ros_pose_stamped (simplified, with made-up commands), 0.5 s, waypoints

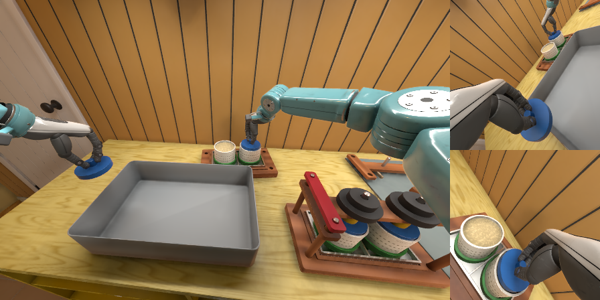R 711 -197 138, -4 1 -100, 99 12 -4, 11, tips 15 32 124, 21 58 125, 4 58 125. L 543 299 221, 0 0 -100, -87 48 0, 11, tips 16 -33 124, 21 -59 125, 5 -58 125. Base. Head -8 36. Camera 189 -12 477, 80 -11 -59, -14 -99 0
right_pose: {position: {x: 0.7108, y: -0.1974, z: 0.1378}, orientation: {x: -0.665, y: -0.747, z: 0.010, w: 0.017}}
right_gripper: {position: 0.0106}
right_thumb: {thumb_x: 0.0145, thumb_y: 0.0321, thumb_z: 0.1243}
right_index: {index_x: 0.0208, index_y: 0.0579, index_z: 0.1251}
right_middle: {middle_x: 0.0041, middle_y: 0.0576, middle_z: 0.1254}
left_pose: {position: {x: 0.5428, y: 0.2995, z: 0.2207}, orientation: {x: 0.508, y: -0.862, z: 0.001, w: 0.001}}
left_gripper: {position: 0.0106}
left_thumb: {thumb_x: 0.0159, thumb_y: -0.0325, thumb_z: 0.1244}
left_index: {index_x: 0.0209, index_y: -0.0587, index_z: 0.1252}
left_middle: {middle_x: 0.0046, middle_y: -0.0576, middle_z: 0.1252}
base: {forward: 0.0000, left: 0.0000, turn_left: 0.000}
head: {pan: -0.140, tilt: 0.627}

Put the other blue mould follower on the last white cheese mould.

right_pose: {position: {x: 0.7084, y: -0.1964, z: 0.1360}, orientation: {x: -0.664, y: -0.747, z: 0.005, w: -0.005}}
right_gripper: {position: 0.0000}
right_thumb: {thumb_x: 0.0158, thumb_y: 0.0402, thumb_z: 0.1223}
right_index: {index_x: 0.0207, index_y: 0.0512, index_z: 0.1234}
right_middle: {middle_x: 0.0043, middle_y: 0.0565, middle_z: 0.1247}
left_pose: {position: {x: 0.5426, y: 0.2994, z: 0.2211}, orientation: {x: 0.507, y: -0.862, z: -0.001, w: 0.001}}
left_gripper: {position: 0.0000}
left_thumb: {thumb_x: 0.0162, thumb_y: -0.0394, thumb_z: 0.1225}
left_index: {index_x: 0.0207, index_y: -0.0545, index_z: 0.1237}
left_middle: {middle_x: 0.0040, middle_y: -0.0555, middle_z: 0.1240}
base: {forward: -0.0002, left: 0.0003, turn_left: 0.000}
